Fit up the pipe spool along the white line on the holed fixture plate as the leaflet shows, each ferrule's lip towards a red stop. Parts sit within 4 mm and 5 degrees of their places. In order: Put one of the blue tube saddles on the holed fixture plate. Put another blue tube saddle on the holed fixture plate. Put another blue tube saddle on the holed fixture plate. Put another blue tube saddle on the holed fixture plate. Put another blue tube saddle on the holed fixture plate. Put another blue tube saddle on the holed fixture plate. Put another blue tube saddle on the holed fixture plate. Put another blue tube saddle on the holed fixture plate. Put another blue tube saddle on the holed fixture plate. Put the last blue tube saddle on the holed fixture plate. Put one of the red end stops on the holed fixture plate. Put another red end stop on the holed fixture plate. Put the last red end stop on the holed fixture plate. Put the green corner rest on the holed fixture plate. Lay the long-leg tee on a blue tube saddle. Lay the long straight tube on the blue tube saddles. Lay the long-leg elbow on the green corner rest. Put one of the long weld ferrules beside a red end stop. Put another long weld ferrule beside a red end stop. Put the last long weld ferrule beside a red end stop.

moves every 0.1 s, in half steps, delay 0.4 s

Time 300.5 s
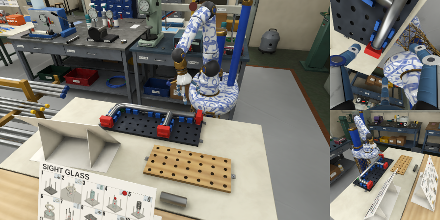C537 R532662498519598495528500596131t500427647i564537647m436537647e560562564

hold
Rt500501500
hold
hold
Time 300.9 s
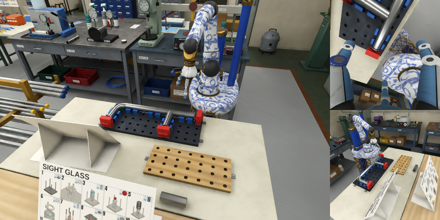C537 R532652498500600499528501596142t500418646i572541646m429541646e565562568

hold
hold
hold
hold
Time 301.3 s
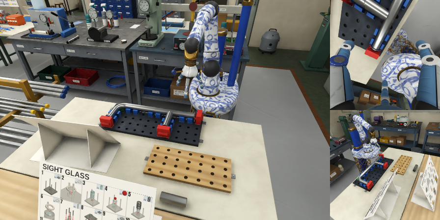C537 R532652498500600500528500596142t500418646i572541646m429541646e565562568

hold
hold
hold
hold
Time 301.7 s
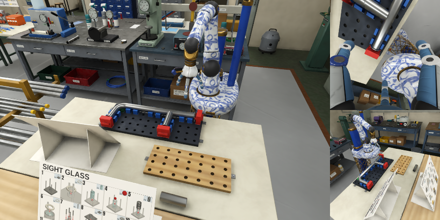C537 R532652498500600500528500596142t500418646i572541646m429541646e565562568

hold
hold
hold
hold
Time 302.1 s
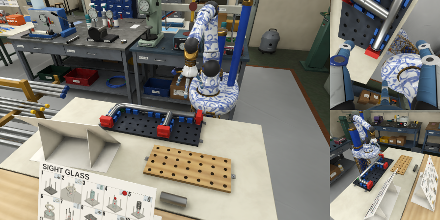C537 R532652498500600500528500596142t500418646i572541646m429541646e565562568

done
